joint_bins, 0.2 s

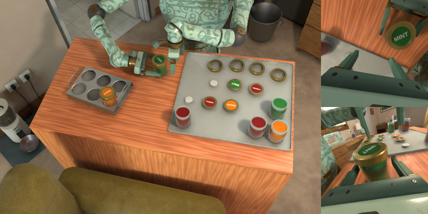R joints 86 54 -94 97 -28 58 -118, 492 -102 52, -9 98 -18, 100 9 1, 93. L joints 98 5 -66 83 127 -135 -137, 533 -23 125, 12 -8 -99, -98 -17 -10, 88. Torso joints 236. Base. Camera 1493 249 1297, -51 -20 -84, -23 97 -9

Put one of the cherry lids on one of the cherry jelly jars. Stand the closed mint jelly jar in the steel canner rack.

166 130 104 147 94 104 186 217 118 158 128 151 98 149 169 204 128 128 128 128
